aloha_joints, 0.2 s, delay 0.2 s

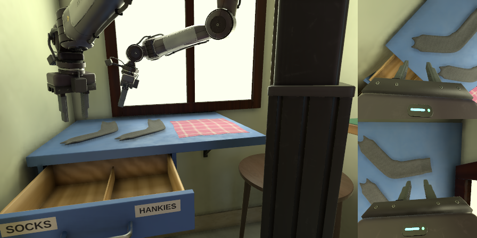R joints 12 10 -9 72 -41 -58 2, 538 -153 835, 26 20 -94, 72 -69 5, 33. L joints -3 2 -18 89 -3 -74 14, 454 104 837, 18 -6 -98, -12 -99 4, 47. Torso joints 895. Base. Camera -106 450 941, 51 -84 -21, -86 -51 -3
[-0.058, 0.037, -0.308, 1.551, -0.058, -1.284, 0.252, 0.43, 0.206, 0.170, -0.165, 1.256, -0.709, -1.004, 0.029, 0.30, 0.895, 0.000, 0.000, 0.000]

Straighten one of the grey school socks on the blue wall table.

[-0.062, 0.038, -0.307, 1.555, -0.059, -1.283, 0.252, 0.43, 0.202, 0.170, -0.166, 1.263, -0.708, -1.005, 0.030, 0.30, 0.895, 0.040, -0.025, 0.055]
